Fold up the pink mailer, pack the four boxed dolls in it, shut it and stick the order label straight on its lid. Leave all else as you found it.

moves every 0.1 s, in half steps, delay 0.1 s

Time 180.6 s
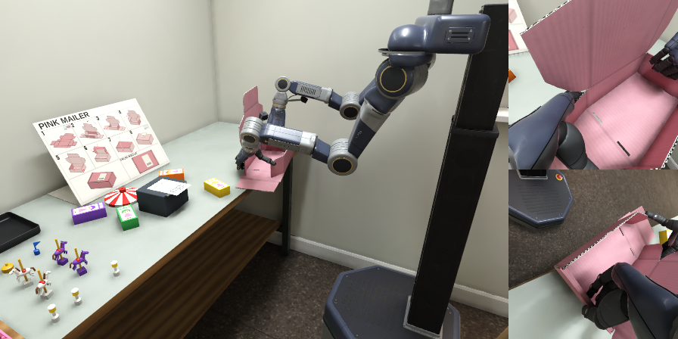C524 R524619605483587547492547412000t517530625i521556624m505534605r488554621l472557609e602583595 L504626545550580534576479439096t514526614i521378614m504379615r488383615l472386595e570600494

Rt499510497 Lt500498501m500501501r500501501
R511540512t499512497i500499500m499524520 Lt500498501m500501501l500501501
Lt500498501i499505503m500501501
Rt500514497i500498500 Lm500501501r499501501
Lt499498501i499506503l500501501
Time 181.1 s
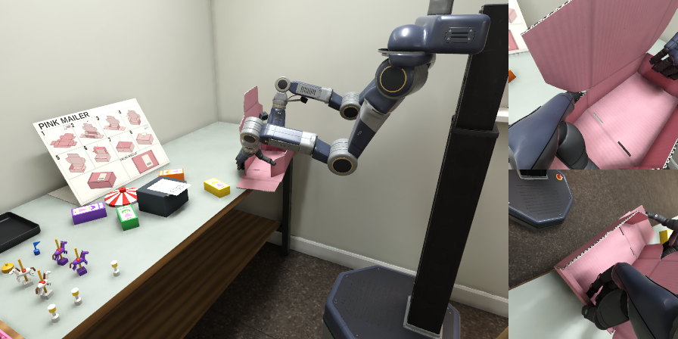C524 R524620605483586548492547412000t516530625i521556624m505533604r488554621l472557609e602583594 L504626544550580534576479439096t515524615i521379615m504380617r488384616l472387596e570600494

Li500507504m500502501r500502501
R509540510500502492500t501523492i500494497m499522520 Ll500501501
R511540509506502492500t502532486i499489495m499520519 Lt500498501
R511540509509502492500t504543478i499484492m499518519 Lt500497502i500506503m500501501r500501501l500501501
R510540508509502489500t504544477i499483492 Lt500496502i500507503m500502501
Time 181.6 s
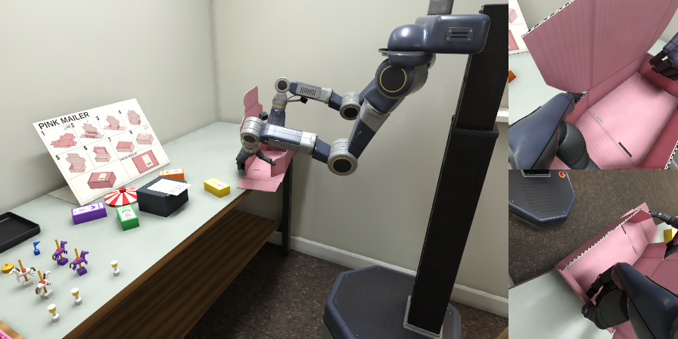C524 R524620605484584551492551414000t517531624i520555624m505533604r488554621l472557609e602583594 L504626545550580534576479439096t515522617i521381616m504382618r488386618l472389597e570600494

R510540508510502491500m499518519 Lt500495502i500508504r500501501l500501501
R510538508510502491500t504544476 Lt500494502i499509504m500502501r500501500l500501501
R510538508506504492500 Lt500494502i499510504m500502501r500501500
R510538508 Lt499494502i500511504m500502501r500501501l500501501
R510538508500502494500t504545476 Lt499495502i500511505m500502501r500501501
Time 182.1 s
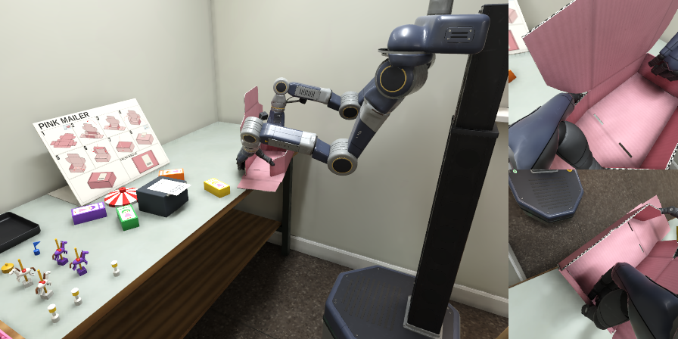C524 R524620605488580559493558419000t517531625i517555623m506532604r488554621l472557609e601582593 L504626545550580534576479439096t515517619i521382617m504385619r488387618l472390599e570600494

Lt499495502i500512505m500502501
Lt500494502i500513505m500503501r500501500l500501500
Lt500493502i500514505m500504501r500501500l500501501
Lt500493502i499515506m500504502r500501501
Lt500494502i499515506m500504502r500501501l500501501
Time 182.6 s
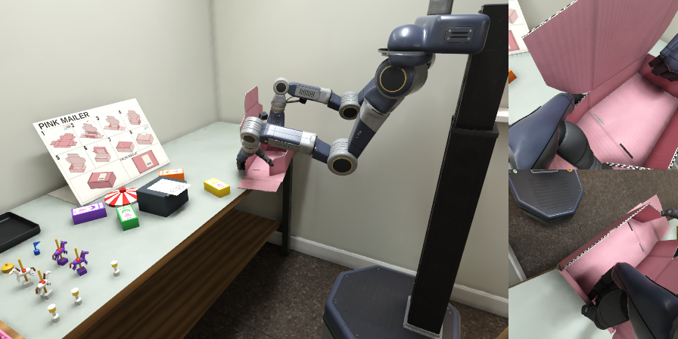C524 R524620605488580559494558419000t517530625i517555623m506532604r488554621l472557609e601582593 L504626545549580534576479439096t514510621i521384618m504388621r488389619l472391599e570600494

Lt500493502i499515506r500502501l500502501
Lt500491502i499517506m500504501r500502501l500502502
Lt500491502i499514505m500505502r500503501
Lt500491502i499515505m500505502l500502501
Lt502490501i499513504m500502501r500502501l500502501
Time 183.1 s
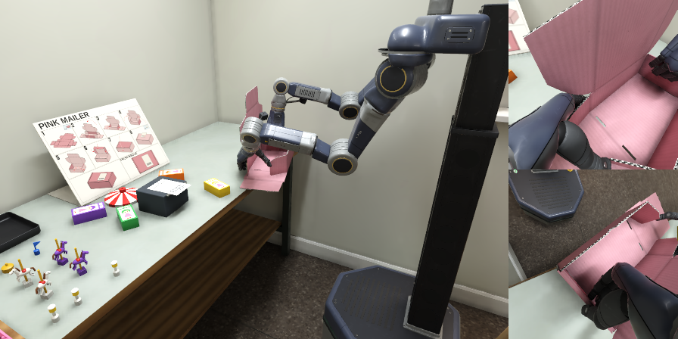C524 R524620605488580559494559419000t517530625i517555623m506532604r488554621l472557609e601582593 L504626545549580535577479439095t513501624i521389621m504393623r488392621l473395602e570600494

Lt502499500i499510503m500501500r500502500
Lt501507499i499507503m500499500
Lt500511499i499506503m500498500
Lt502510499i499505502m500498500
Lt503508499i500504502m500498500
